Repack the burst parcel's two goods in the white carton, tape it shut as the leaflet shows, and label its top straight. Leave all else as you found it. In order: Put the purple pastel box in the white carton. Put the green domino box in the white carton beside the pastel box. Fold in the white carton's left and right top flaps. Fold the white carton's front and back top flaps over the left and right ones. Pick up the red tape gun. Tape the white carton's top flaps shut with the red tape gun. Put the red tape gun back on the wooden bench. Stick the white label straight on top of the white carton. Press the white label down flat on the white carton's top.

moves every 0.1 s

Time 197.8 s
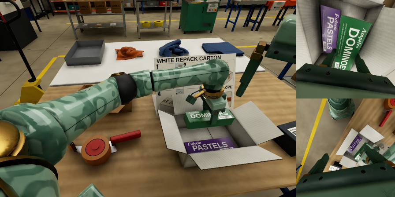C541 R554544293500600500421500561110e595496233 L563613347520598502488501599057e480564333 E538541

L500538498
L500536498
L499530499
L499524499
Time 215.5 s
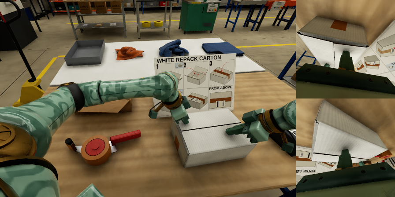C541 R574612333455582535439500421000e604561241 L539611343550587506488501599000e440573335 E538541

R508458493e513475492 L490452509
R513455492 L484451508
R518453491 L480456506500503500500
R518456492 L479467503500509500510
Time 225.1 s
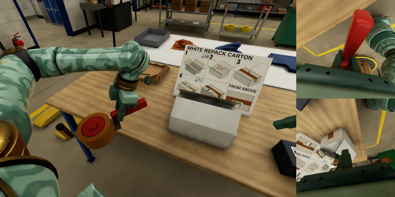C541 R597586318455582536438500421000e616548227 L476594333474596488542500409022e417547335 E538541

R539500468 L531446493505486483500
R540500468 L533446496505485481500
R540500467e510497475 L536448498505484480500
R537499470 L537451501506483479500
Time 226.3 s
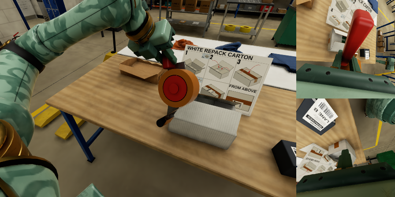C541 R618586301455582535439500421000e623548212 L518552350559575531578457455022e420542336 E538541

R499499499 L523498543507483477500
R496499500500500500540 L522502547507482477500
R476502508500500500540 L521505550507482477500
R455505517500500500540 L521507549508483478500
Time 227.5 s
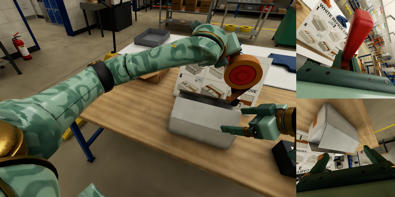C541 R567591332458563565418505442108e615558226 L569553366562540568573438470022e465558340 E538541

R461504546512514507500 L551501476503500507500
R464504548512514507500 L550506476505500510500
R468504551512514507500 L548511477505501511500
R472503553512514507500 L545515478505501512500
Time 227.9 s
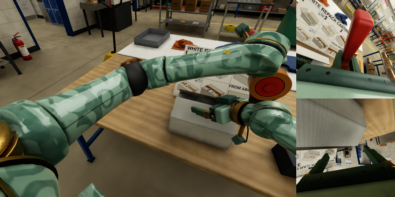C541 R551593353466547582408503460108e602567240 L590557357555545571582453467022e489554332 E538541

R478503556512514506500 L538521481506501514500
R484503554511513505500 L530526484508501516500
R491503532507508503500 L524532487508501517500
R498502510 L520532489507501516500
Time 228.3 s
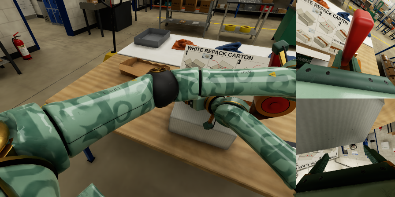C541 R545594371475534590404500473108e583575251 L604570351543549576590478463022e507553319 E538541

L513519491505501510500
R502499499500501500500 L504506495502501504500
hold
L498498500500500499500
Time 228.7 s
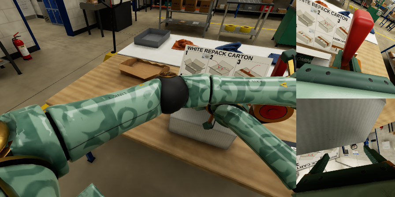C541 R545594371476534591403500474108e582575252 L606573350541549577591485461022e511553314 E538541

hold
hold
hold
L499498499500500499500
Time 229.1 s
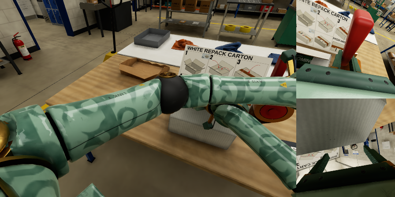C541 R545594371476534591403500474108e582575252 L606573350541549577591485461022e511553314 E538541

R499499499
hold
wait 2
R499509499 L499502500501500500500
R499519499 L499505500
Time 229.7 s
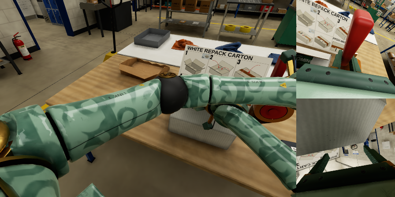C541 R545596371476534591403500474108e581576252 L606574350541549577591485461022e511553314 E538541

R499523499500499500500 L500507499501500501500
R500524498 L500507499
R500524499 L500507499500500501500
R500524499 L499506500500500502500
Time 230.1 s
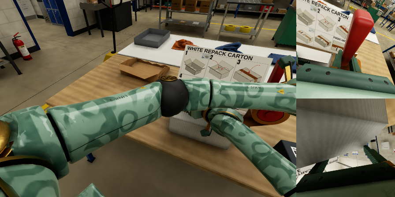C541 R545606371475534591404500473108e579579251 L606578350540549578591487461022e511555313 E538541

R499521499 L499505500501500502500
R500519499 L499506500501499501500
R501518500 L499507500501499501500
R501517500 L499506501
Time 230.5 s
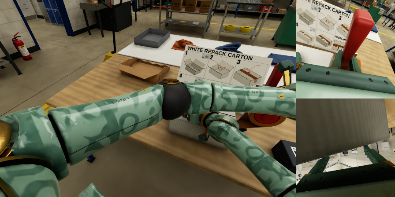C541 R545613371475533591404500473108e577581252 L605581350538549579592491462022e512556312 E538541

R500512499499500499500 L494504502
L488502504500500500500
L486501506
L487500507
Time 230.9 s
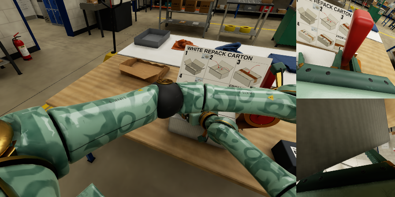C541 R545614371474532591404499473108e576581252 L602582351539549578592489461022e509558316 E538541

L490500506
hold
hold
hold
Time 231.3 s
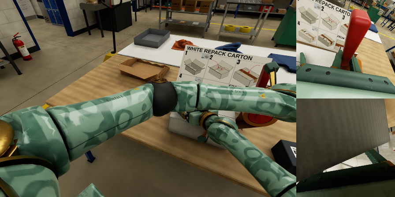C541 R545614371474532591404498473108e576581252 L600582352539549578591488462022e506559318 E538541

L496500503
L494499504
L494493504
L495486503
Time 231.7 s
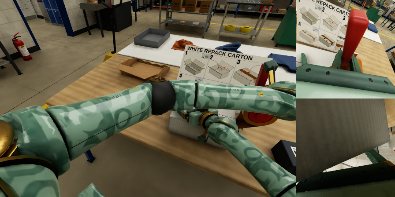C541 R545614371474532591404498473108e576581252 L599581353539549578591488461023e505559319 E538541

L496483502501499503500e501489502
L497483503501499502500
L497483503
L495483503501500501500
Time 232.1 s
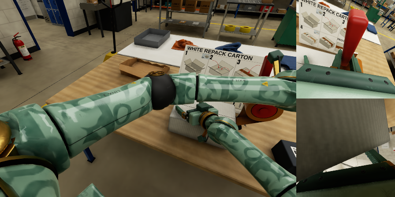C541 R545614371474532591404498473108e576581252 L599574353539549578591487462023e505555320 E538541

L491482505500500499500
L487482508499499496500
R500508500 L484483509499499495500
L484486507498499495500
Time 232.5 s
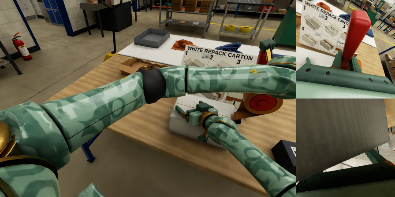C541 R545614371474532591404498473108e576581252 L593567355543548576590479462022e500554325 E538541

L487495506498500495500
L490503505498500494500
L490507505498500494500
L491507505498500495500
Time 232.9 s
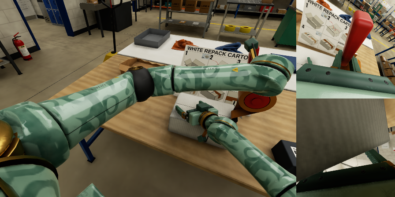C541 R545614371474532591404498473108e576581252 L589567357547546575588470463022e494557329 E538541

L495508503
L499507502499500500500
hold
hold
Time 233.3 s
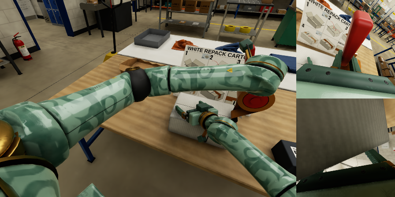C541 R545614371474532591404498473108e576581252 L588567358548546575587468463022e492558331 E538541

R501499499
R500492496 L501506502
R493491485498497498500 L501505501
R487496471498495499500 L500504501
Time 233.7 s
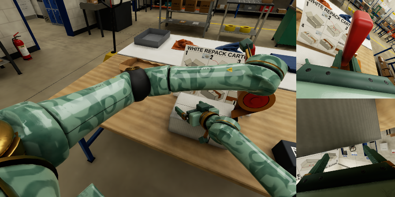C541 R543611366473535590404500471108e579583249 L588567358548546574587468463022e491558330 E538541

R485499464498494499500 L500503500
R485500463498494499500 L498503501
R486502468499494500500 L485504506498499498500
R488505475499495500500 L471505512497499495500
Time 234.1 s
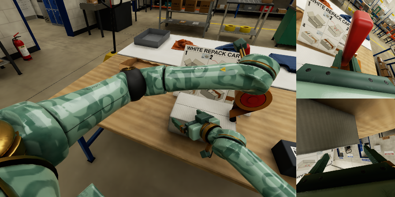C541 R537612351466537586407500463108e586590239 L583568359550545574586465464022e488559332 E538541

R491509485 L465506516497500494500
R495512492 L464506516497500494500
R498508497 L465507515497500494500e459505512
L465507515497500495500e459503510
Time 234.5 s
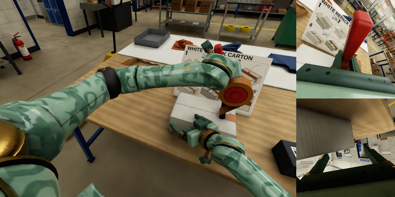C541 R536614348465537586408501462108e587592235 L570569365555543572582454465022e471562338 E538541

Re503496502 L464508516497499495500e458504507
L464509517497499494500
L464509516497500495500
L463509516497500496500
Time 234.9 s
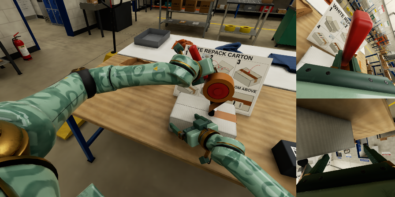C541 R536614348465536586408502462108e588591236 L553571372560540569575442468022e451564340 E538541

L464509516498500496500
L464509516498499496500
L465509516498499497500
L466509516498500497500
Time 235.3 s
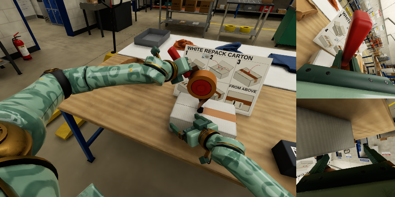C541 R536614348465536586408502462108e588591236 L538574378564536568569433471022e433563337 E538541

L467509515499500498500
L466509515499499498500
L466510515498499497500
L465510515498500497500
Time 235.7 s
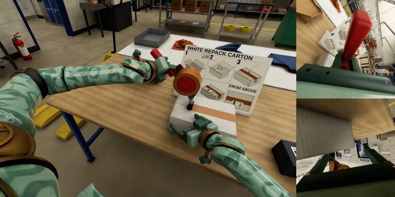C541 R536614348465536586408502462108e588591236 L524576384567533567562426474022e418560332 E538541

L464511515498500497500
L464512516498500496500
L465512516498499496500
L465511515498499497500
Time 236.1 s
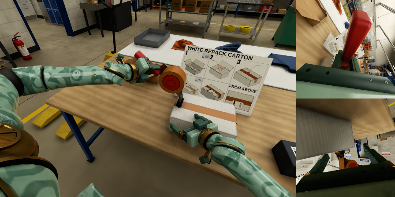C541 R536614348465536586408502462108e588591236 L509580390571528565554419477022e406555326 E538541

L466508515499500499500
L469507514
L481510508
R501505499 L494514502
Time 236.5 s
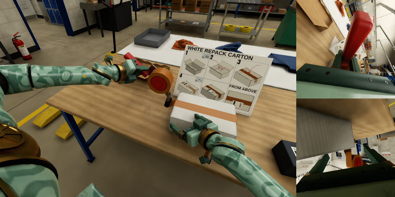C541 R536614348465536586408502462108e588591236 L498585394570529565555420477022e400551322 E538541

L506510498
L512501496
L515496494
L514497494
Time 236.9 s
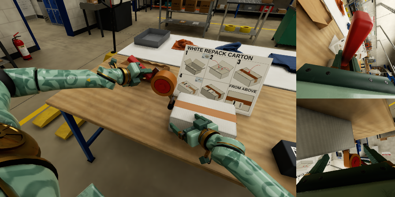C541 R536614348465536586408502462108e588591236 L503586393570529565555420477022e402554323 E538541

L509503496
L506510497
L505515498
L505516498
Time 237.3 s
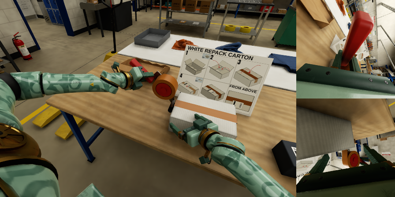C541 R536614348465536586408502462108e588591236 L504590392569530566556421476022e404557324 E538541

L504511498
hold
hold
hold
L496494502499501500500
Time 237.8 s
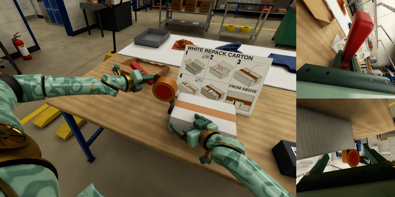C541 R536614348465536586408502462108e588591236 L504593392569529566556421476022e404559324 E538541

L489487505501501503500
L487475506504500508500
L491466504505499511500
L496458503505499512500
